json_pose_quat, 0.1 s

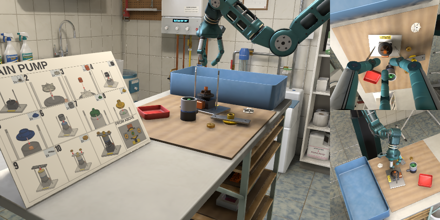R 551 165 201, 0 0 -100, -89 46 0, 27, tips 0 -22 152, 19 11 152, -19 11 152. Base. Camera -196 1160 371, 67 -68 -29, -71 -70 2
{"arm": {"position": [0.551, 0.165, 0.201], "rotation": [0.002, -0.521, 0.854, 0.001], "gripper": 0.027, "thumb": [0.000, -0.022, 0.152], "index": [0.019, 0.011, 0.152], "middle": [-0.019, 0.011, 0.152]}, "base": [0.000, 0.000, 0.000]}

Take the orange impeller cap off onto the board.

{"arm": {"position": [0.551, 0.165, 0.171], "rotation": [0.002, -0.524, 0.851, 0.002]}}
